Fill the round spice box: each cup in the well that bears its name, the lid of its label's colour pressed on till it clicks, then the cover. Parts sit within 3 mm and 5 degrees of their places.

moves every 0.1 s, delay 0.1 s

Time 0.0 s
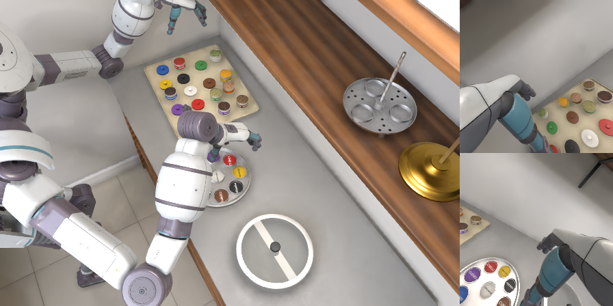C557 R508771431500600500592500539119t521486652i530630654m506630655e451767323 L462765579500600499408500460119t521513652i530370654m506370654e373802567

hold
B500499500
B499496500
B498492500
B497487500
B496482500
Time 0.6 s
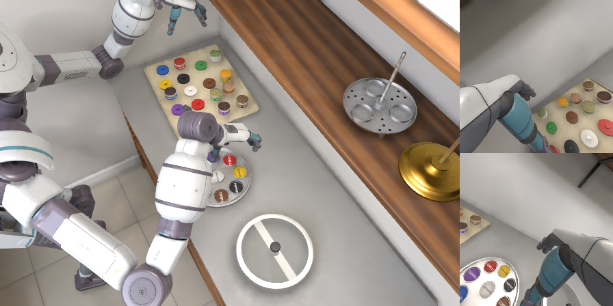C557 R508771430500600500592500539119t521486652i530630654m506630655e451767322 L462766578500600499408500460119t521513652i530370654m506370654e373802566

B495478500
B494475500
B493472500
B493469500
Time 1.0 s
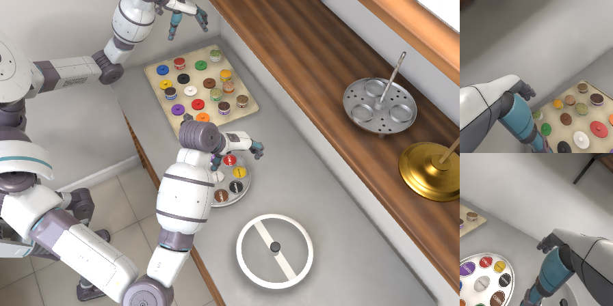C557 R510771422500600500592500539119t521486652i530630654m506630655e453766313 L464766569500600499408500460119t521513652i530370654m506370654e375802558

B492466501
B492463501
B491461500
B491460500
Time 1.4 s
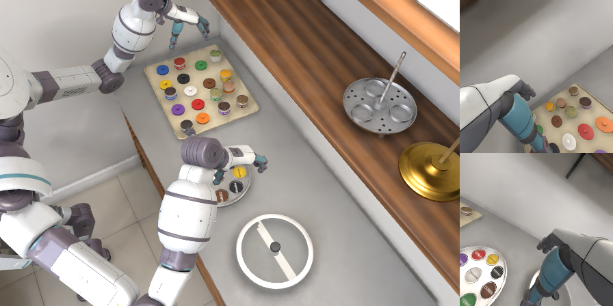C557 R512771409500600500592500539119t521486652i530630654m506630655e456767300 L466766556500600499408500460119t521513652i530370654m506370654e377802544

B490459500
B490459500
B490459500
B491460500
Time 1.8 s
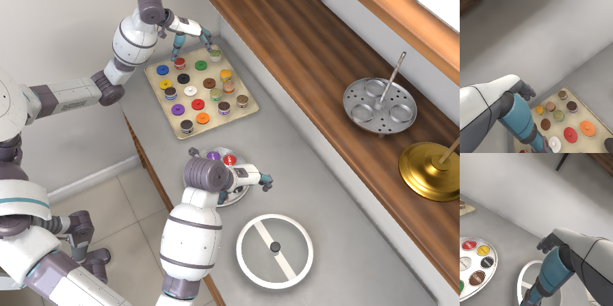C557 R515771392500600500592500539119t521486652i530630654m506630655e458767283 L469765539500600499408500460119t521513652i530370654m506370654e380802527

B491460500
B491462500
B491464501
B492467501
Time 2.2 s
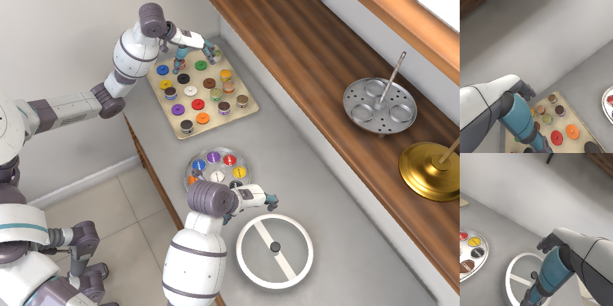C557 R518771375500600500592500539119t521486652i530630654m506630655e461767267 L472765523500600499408500460119t521513652i530370654m506370654e383802511

B493469500
B494472500
B495476500
B495480500
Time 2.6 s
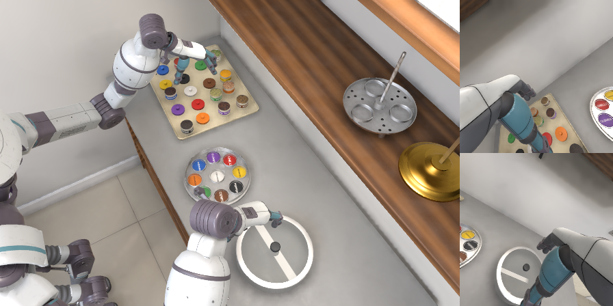C557 R521771363500600500592500539119t521486652i530630654m506630655e464767254 L474765510500600499408500460119t521513652i530370654m506370654e385802498

B496484500
B497488500
B498492500
hold
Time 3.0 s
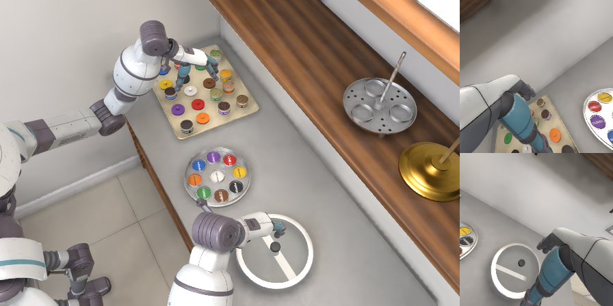C557 R522771356500600500592500539119t521486652i530630654m506630655e465767247 L475765503500600500408500460119t521513652i530370654m506370654e386802491

hold
hold
L501501508500499500500t500499500i500501500m500502500e493495509
L502500515500497500500t500495501i500505501m500505500e485489519
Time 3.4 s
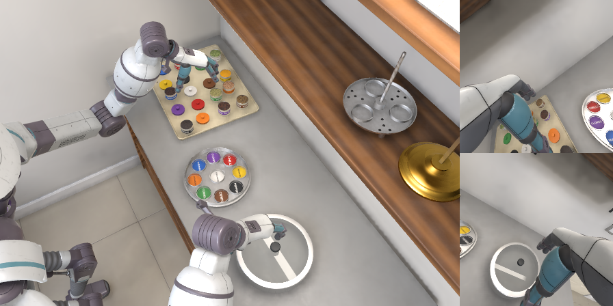C557 R522771355500600500592500539119t521486652i530630654m506630655e465767246 L476765502500600499408500460119t521513652i530370654m506370654e386802491

L504501528500495500500t500492501i500508501m500508500e477482529
L505503539500494500500t500490501i500510501m500510500e472477534
L507508554500493500500t500490500i500510500m500511500e472476532
L509511564500493499500t500489500i500510500m500511500e480482522
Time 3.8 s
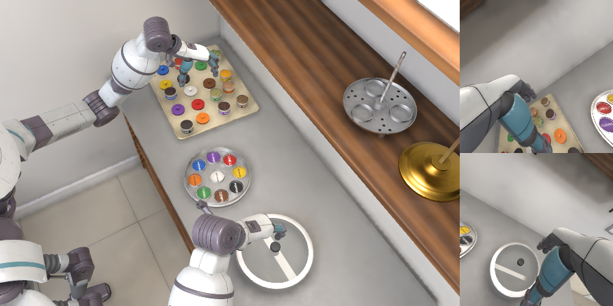C557 R522771355500600500592500539119t521486652i530630654m506630655e465767246 L477766512499600500411499455106t522505653i530379655m506378654e378795500

L510514569500493498500t500489500i500510500m500511500
L510516569500494498500t500494500i500504500m500505500
L510519569500493499500t500495500i500504500m500505500
L510521568501493499500t500496500i500503500m500504500
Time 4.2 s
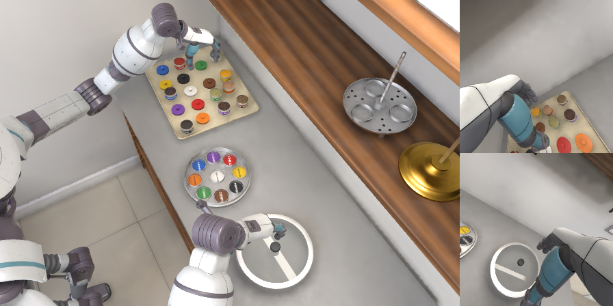C557 R522771355500600500592500539119t521486652i530630654m506630655e465767246 L480771538499600499415499447082t522493653i530391655m506391654e373789507

L510523567501493499500
L509525566502493499500t500494500i500503500e509491500
L510528565502493499500t500499500i500500499e513490498
L510532563502493499500t500501500i500501500
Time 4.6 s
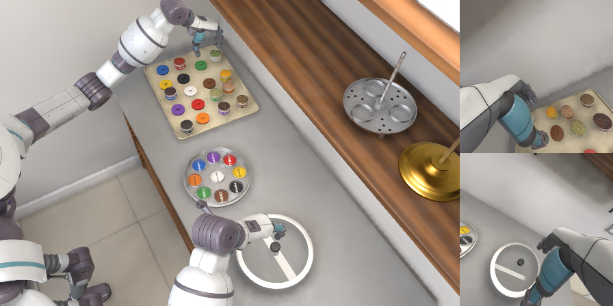C557 R522771355500600500592500539119t521486652i530630654m506630655e465767247 L483780565499600498421498439074t522489653i530394655m506394654e375784509

L509535561502493499500
L509539559502493499500
L508545554502493499500
L508549547502493499500
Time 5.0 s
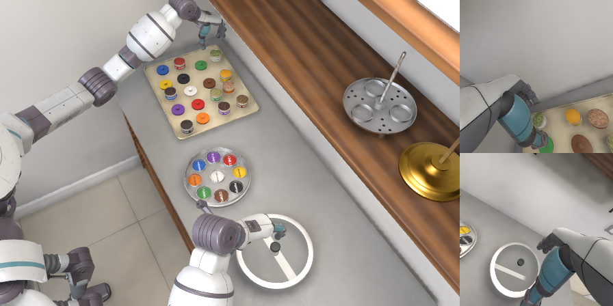C557 R522771355500600500592500539119t521486652i530630654m506630655e465767247 L486794590499600498427498432074t522489653i530395655m506395654e382776508

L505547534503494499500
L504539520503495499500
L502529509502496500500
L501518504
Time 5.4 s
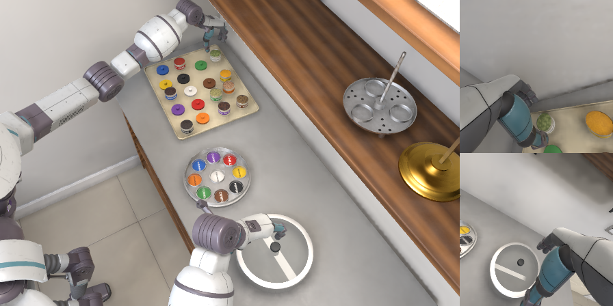C557 R522771355500600500592500539119t521486652i530630654m506630655e465767247 L488812604500600498433499426074t522489653i530395655m506395654e390768506

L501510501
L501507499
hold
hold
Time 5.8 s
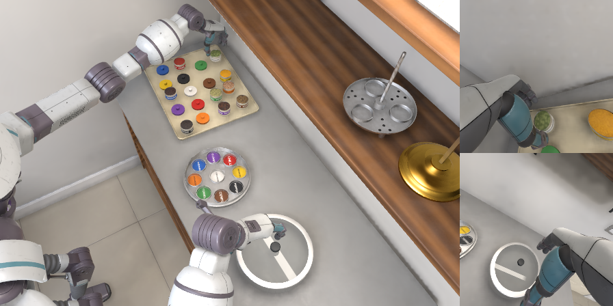C557 R522771355500600500592500539119t521486652i530630654m506630655e465767247 L488818605500600499434499425074t522489653i530395655m506395654e391769506

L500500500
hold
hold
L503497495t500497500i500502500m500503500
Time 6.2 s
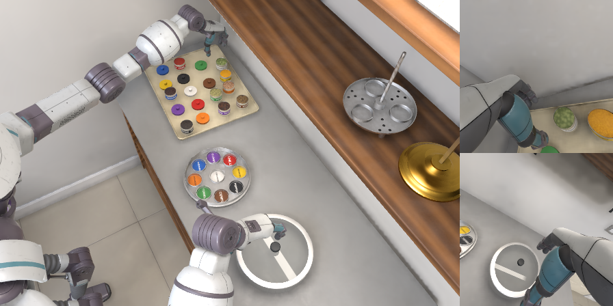C557 R522771355500600500592500539119t521486652i530630654m506630655e465767247 L488818605500600499434499425074t522489653i530395655m506395654e391769505

L506495489t500494500i500503500m500502500
L509497481501499500500t500499500i500501500m500501500
L511501478t500498500i500501500m500501500
L510505481500500500500t500501500
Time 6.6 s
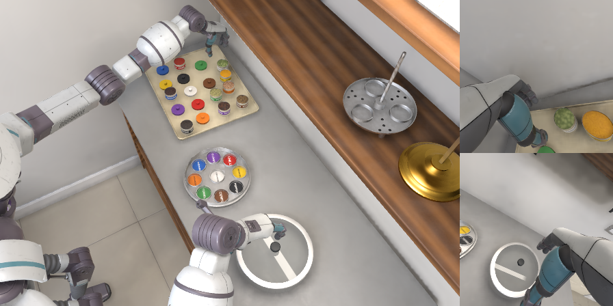C557 R522771355500600500592500539119t521486652i530630654m506630655e465767247 L490817601500600500435500424068t522486653i530397655m506397654e390773505

L507506488
L502507495
L500505499
hold
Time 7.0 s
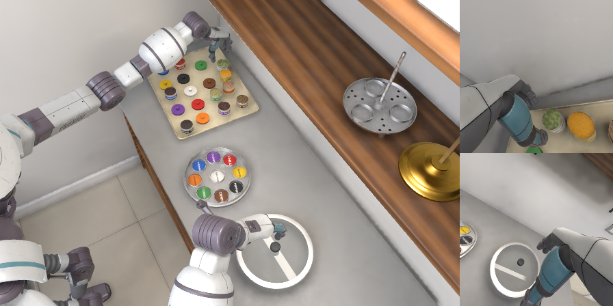C557 R522771355500600500592500539119t521486652i530630654m506630655e465767247 L493819596500600500435500424069t522486653i530397655m506397655e390778503

L500501500
hold
hold
L502497496
L504494491
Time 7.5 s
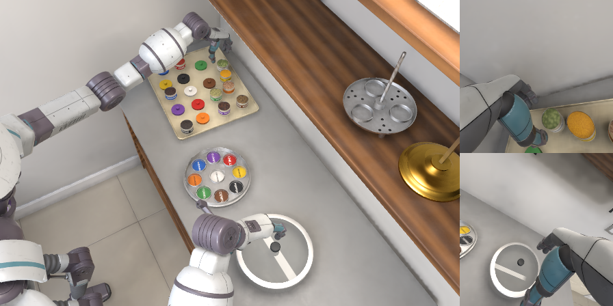C557 R522771355500600500592500539119t521486652i530630654m506630655e465767247 L493820596500600500435500424069t522486653i530397655m506397655e390778503

L506494488
L506498487
L506502488
L505505489
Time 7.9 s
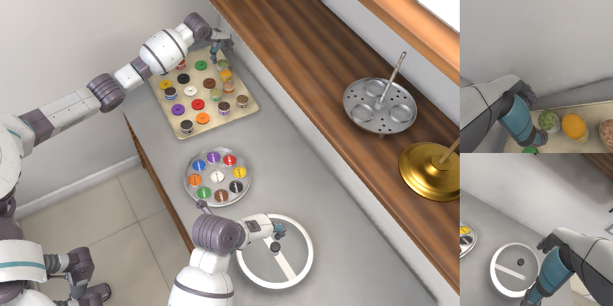C557 R522771355500600500592500539119t521486652i530630654m506630655e465767247 L495818592500600500435500424069t522486653i530397655m506397655e390780502

L504504493
L502504497
hold
hold
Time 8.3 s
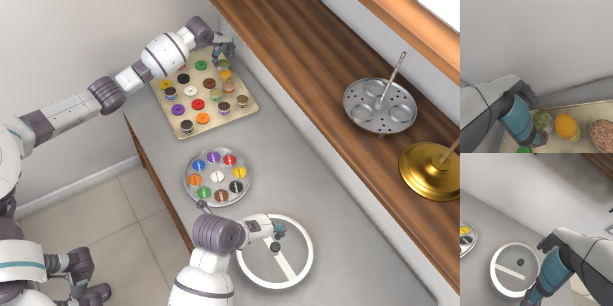C557 R522771355500600500592500539119t521486652i530630654m506630655e465767247 L497819589500600500435500424069t522486653i530397655m506397655e390782501

hold
L500508500t500498500i500501500m500502500
L500516500t500495500i500505500m500505500
L500520500t500492500i500508500m500508500
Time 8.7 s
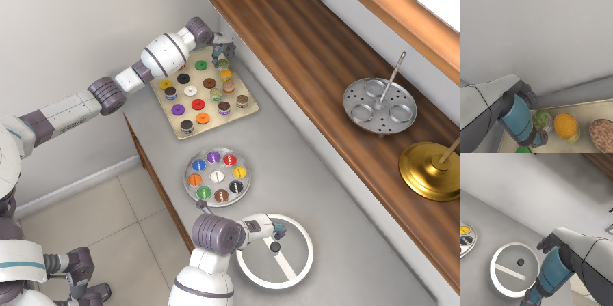C557 R522771355500600500592500539119t521486652i530630654m506630655e465767247 L497821589500600500435500424067t522486653i530398655m506398655e390782501

L501515501t500490500i500510500m500510500
L500508501t500489500i500511500m500511500
L500503500t500490500i500506500m500505500
Lt500503500i500506500m500501500
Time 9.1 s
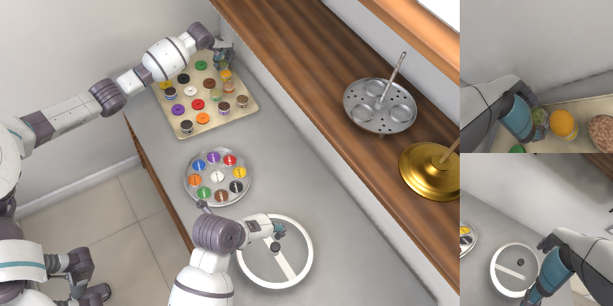C557 R522771355500600500592500539119t521486652i530630654m506630655e465767247 L497826589500600500435500424046t522476653i530410655m506409655e390784500

Lt500499499i500503499m500502499
Lt500494499i500505499m500504499
Lt501487498i500506499m500504499
Li500506499
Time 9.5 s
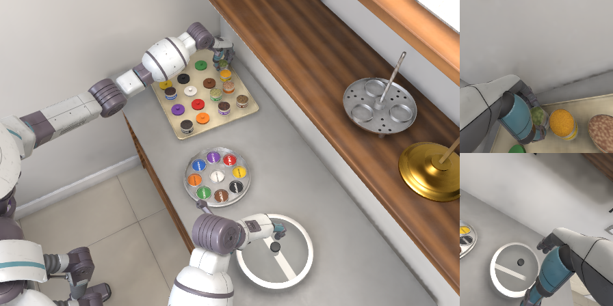C557 R522771355500600500592500539119t521486652i530630654m506630655e465767247 L497827589500600500435500424045t522476653i530412655m506410654e390784500

Lt501487498i500508499m500505499
Li500508498
L500497500
L500490500m500505499
L500478500
L499465500
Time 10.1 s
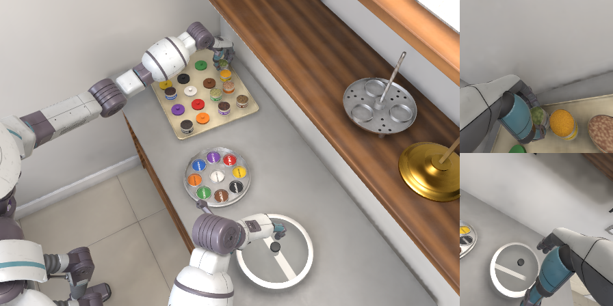C557 R522771355500600500592500539119t521486652i530630654m506630655e465767247 L497825589500600500435500424044t522476653i530412654m506411655e390784500

L499459488500501500500
L498459468500502500500e487509504
L498468448500504500500
L496478437500507500500
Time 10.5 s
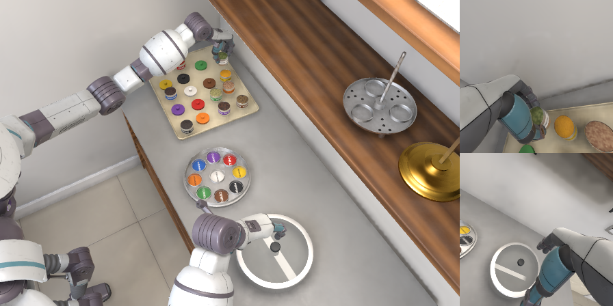C557 R522771355500600500592500539119t521486652i530630654m506630655e465766246 L497810584500600501434501425044t522476653i530412654m506411655e388783502

L496487431499508501500
L497491430498509501500
L498493429498509501500
L497495429498509501500
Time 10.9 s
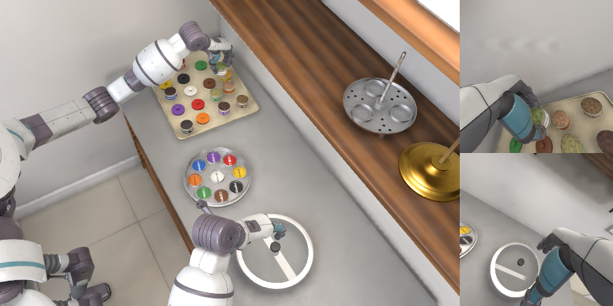C557 R522771355500600500592500539119t521486652i530630654m506630655e465766246 L496803558501600502427502432044t522476653i530412654m506411655e380795499

L496496429499508501500
L496497429499508501500
L497499429498509501500e498517488
L497500429498509501500
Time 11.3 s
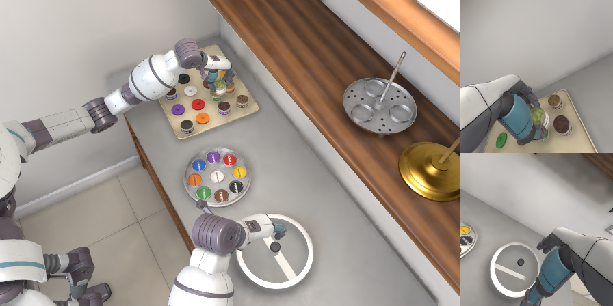C557 R522771355500600500592500539119t521486652i530630654m506630655e465766246 L495801530501600502420502441044t522476653i530412654m506411655e377805494

L497501429499508501500
L497501429499508501500
L497503428499509501500
L497504429499509501500
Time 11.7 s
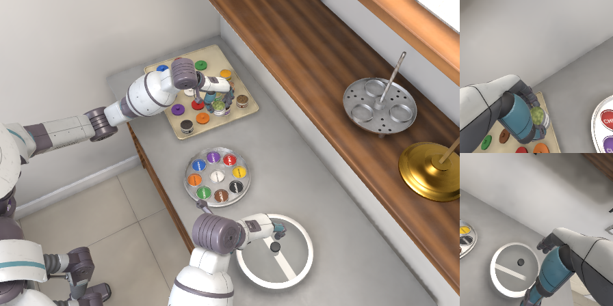C557 R522771355500600500592500539119t521486652i530630654m506630655e465767247 L495801501501600501413502450044t522476653i530412654m506411655e377811489

L497506429499509501500
L497507430499508501500
L497509429499508501500
L497513430499508501500
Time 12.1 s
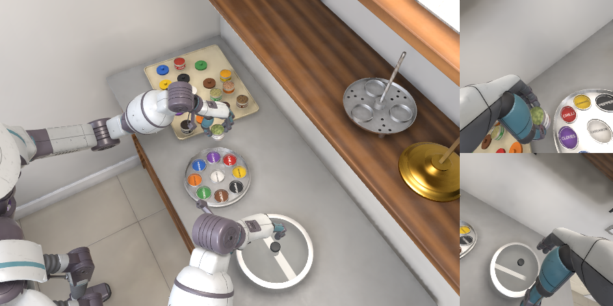C557 R522771355500600500592500539119t521486652i530630654m506630655e465767247 L494803473501600501408501461044t522476653i530412654m506411655e380817480

L497516438499508501500
L498517452499507501500e500511485
L498516470499506500500e497508491
L499516486499504500500
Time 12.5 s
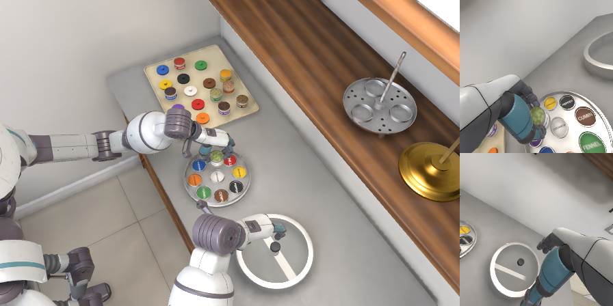C557 R522771355500600500592500539119t521486652i530630654m506630655e465766247 L494809448500600501404500471044t522476653i530412654m506411655e383823472

L500513495
L500507499
L500504500
hold
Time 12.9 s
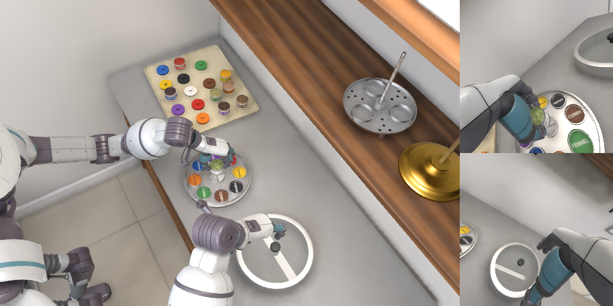C557 R522771355500600500592500539119t521486652i530630654m506630655e465767247 L493814444500600500403500474044t522476653i530412654m506411655e381825470

hold
hold
L500506500
L500513500
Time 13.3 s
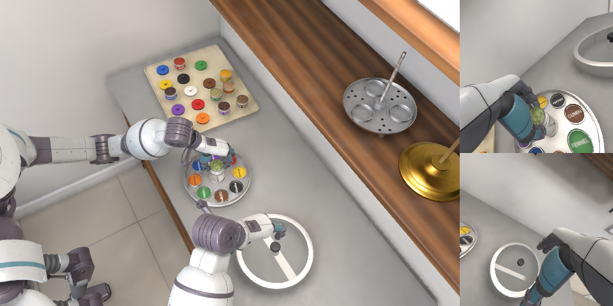C557 R522771355500600500592500539119t521486652i530630654m506630655e465767247 L493814444500600500403500474044t522476653i530412654m506411655e380826470

L500521500
L500522501
L500520501
L500516500
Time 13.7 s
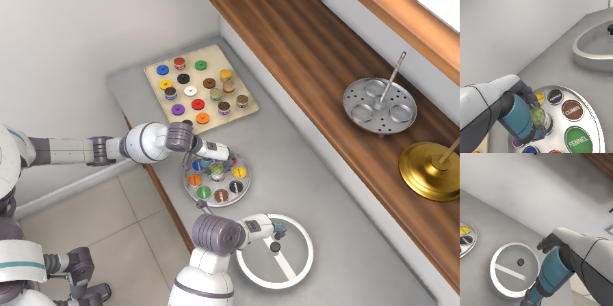C557 R522771355500600500592500539119t521486652i530630654m506630655e465767246 L493822445500600500403500474044t522476653i530412654m506411655e377828469

L501511500
L500509500
L500505500
hold
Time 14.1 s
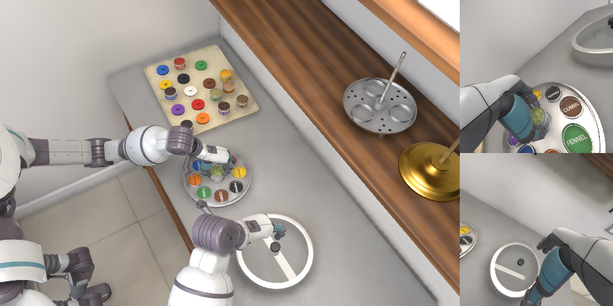C557 R522771355500600500592500539119t521486652i530630654m506630655e465767246 L493827445500600500403500474044t522476653i530413654m506411655e374830469

hold
L500502500t500491499i499505499m501504499
Lt500497500i500502500m500501500
Lt500501500i500499500m500499500
hold
L500500500t500501500i500499500m500499500
L500497500i500499500m500499500
L500490500t500503500i500497500m500497500
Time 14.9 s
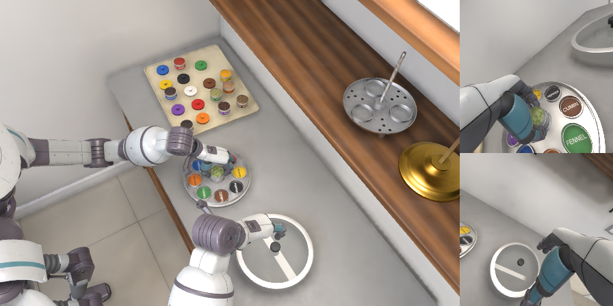C557 R522771355500600500592500539119t521486652i530630654m506630655e465767247 L493827445500600500403500474047t522478653i530411655m506409655e374830468

L500484501t500507500i500492500m500493500
L497474506t500509500i500489500m500490500
L493468514i500490500m500491500
L486468530500499500500
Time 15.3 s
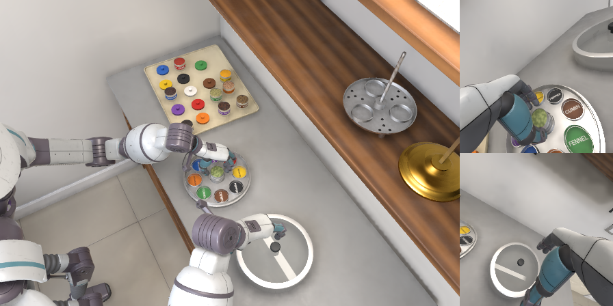C557 R522771355500600500592500539119t521486652i530630654m506630655e465767247 L493821445500600500403500474060t522483653i530403655m506403655e376828469

L478475545500496500500
L472482556500493501500e476491530
L471487558500491501500t499500500
L471491558500490501500
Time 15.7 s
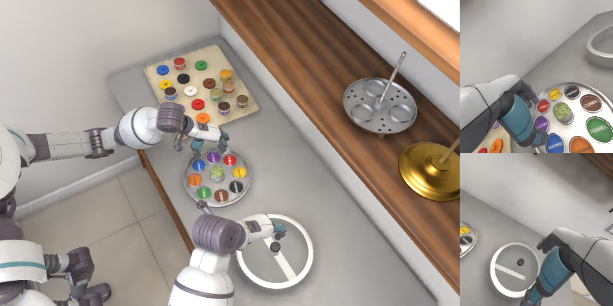C557 R522771355500600500592500539119t521486652i530630654m506630655e465767246 L485810461501600500405501469069t522487653i530398655m505397655e372824478

L472494558500490500500
L472495559500490500500
L472497559500490501500
L471498559501490501500
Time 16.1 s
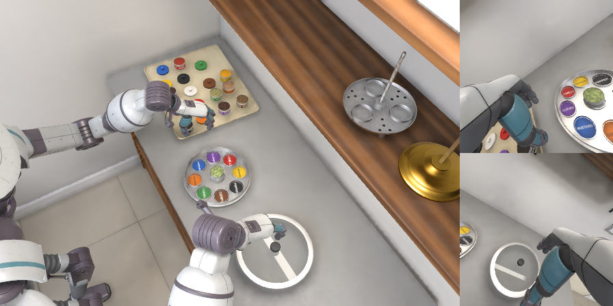C557 R522771355500600500592500539119t521486652i530630654m506630655e465767246 L473807484501600499410500456069t521487653i530398655m505397655e359822487

L471500558501490501500
L471502558501490500500
L472503558500489500500
L472505559500489500500
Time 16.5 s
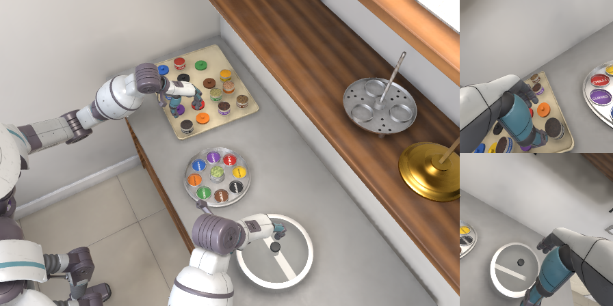C557 R522771355500600500592500539119t521486652i530630654m506630655e465767246 L461807508500600500417500444069t521487653i530398655m505397655e346820494

L472507559501490500500
L471512558501490501500
L473514555501490500500
L478517545501491500500
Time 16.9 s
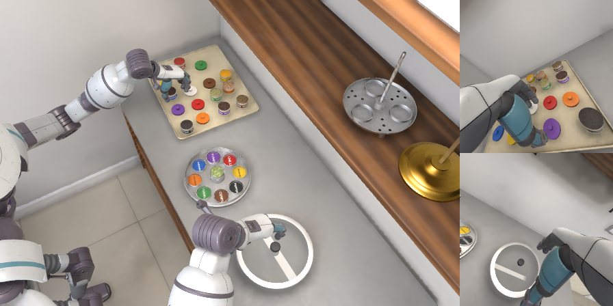C557 R522771355500600500592500539119t521486652i530630654m506630655e465767246 L448810532500600500426500433069t521487653i530398655m505397655e334817498

L484519533501493500500
L491518519501495500500
L496514508501496500500
L499510501
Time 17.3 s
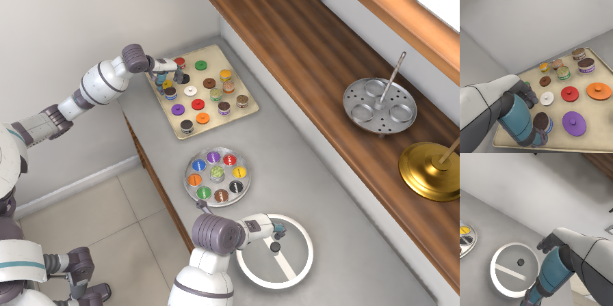C557 R522771355500600500592500539119t521486652i530630654m506630655e465767246 L441817546500600500433500426069t521487653i530398655m505397655e327818498

L500506499
hold
hold
hold
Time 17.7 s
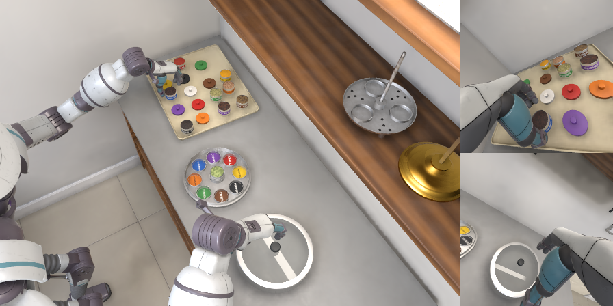C557 R522771355500600500592500539119t521486652i530630654m506630655e465767246 L441820546500600500435501424069t521487653i530398655m505397655e326819497

L500508500t500497500i500504500m500504500
L499516500t500493500i500507500m500507500
L499519500t500490500i500510500m500510500
L500515500t500489500i500511500m500511500
L500509500t500490500i500511500m500511500
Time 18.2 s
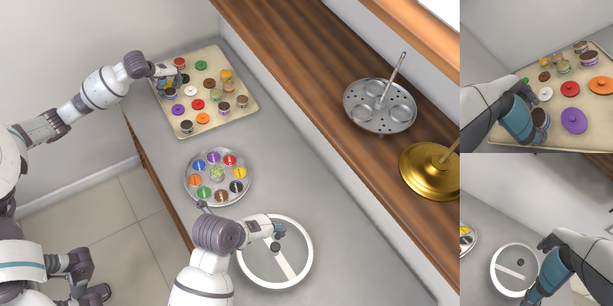C557 R522771355500600500592500539119t521486652i530630654m506630655e465767247 L440824546500600500435500424057t521481653i530404655m506404655e325821495

L500504500t500492500i500505500m500506500
Lt500500499i500501499m500501499
Lt501495499i499503499m500501499
Lt501491498i499507498m501503498
